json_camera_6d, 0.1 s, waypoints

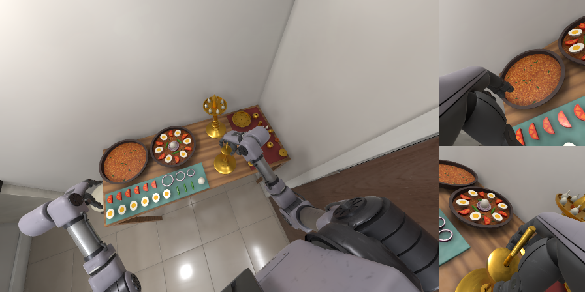R 40 15 768, -16 56 81, -68 -66 32, 32, tips 16 13 124, 23 75 125, 5 45 63, -12 43 55, -28 40 51. L -538 216 652, 7 46 89, 47 77 -43, 96, tips 15 12 123, 26 -105 124, 5 -106 125, -16 -106 122, -40 -102 103. Base. Camera 1744, 0 -43 -90
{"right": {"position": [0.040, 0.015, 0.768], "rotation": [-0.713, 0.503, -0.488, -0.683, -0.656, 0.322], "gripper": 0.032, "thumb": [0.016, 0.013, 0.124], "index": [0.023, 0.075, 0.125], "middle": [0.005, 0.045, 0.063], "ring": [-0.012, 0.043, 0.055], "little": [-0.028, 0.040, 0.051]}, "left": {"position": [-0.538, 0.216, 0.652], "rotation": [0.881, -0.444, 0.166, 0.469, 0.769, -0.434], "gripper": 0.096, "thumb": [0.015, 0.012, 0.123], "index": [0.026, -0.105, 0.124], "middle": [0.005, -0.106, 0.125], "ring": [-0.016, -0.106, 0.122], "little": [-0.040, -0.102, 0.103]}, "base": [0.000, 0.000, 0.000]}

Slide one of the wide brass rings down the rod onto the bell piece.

{"right": {"position": [0.040, 0.042, 0.826], "rotation": [-0.716, 0.508, -0.479, -0.681, -0.659, 0.319], "gripper": 0.017, "thumb": [0.020, 0.042, 0.118], "index": [0.021, 0.048, 0.117], "middle": [0.005, 0.044, 0.063], "ring": [-0.012, 0.043, 0.055], "little": [-0.028, 0.040, 0.051]}, "left": {"position": [-0.538, 0.216, 0.650], "rotation": [0.881, -0.444, 0.166, 0.469, 0.769, -0.434], "gripper": 0.096, "thumb": [0.015, 0.012, 0.123], "index": [0.026, -0.105, 0.124], "middle": [0.005, -0.106, 0.125], "ring": [-0.016, -0.106, 0.122], "little": [-0.040, -0.102, 0.103]}, "base": [0.000, 0.000, 0.000]}
